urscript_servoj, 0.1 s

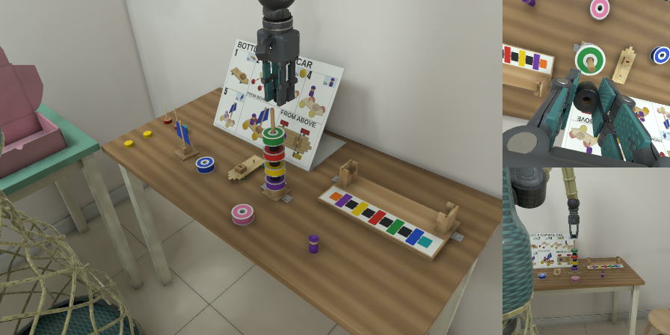R joints 141 18 -26 115 7 -24 -22, 580 -530 292, -1 0 -100, 25 97 0, 27. Torso joints 801. Camera -153 -947 721, 65 46 -61, 53 -85 -7
servoj([2.4655, 0.3157, -0.4455, 2.0036, 0.1209, -0.4166, -0.3920])
rq_move(194)
set_torso([0.801])

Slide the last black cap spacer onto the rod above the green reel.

servoj([2.4704, 0.3159, -0.4497, 2.0122, 0.1232, -0.4126, -0.3891])
rq_move(199)
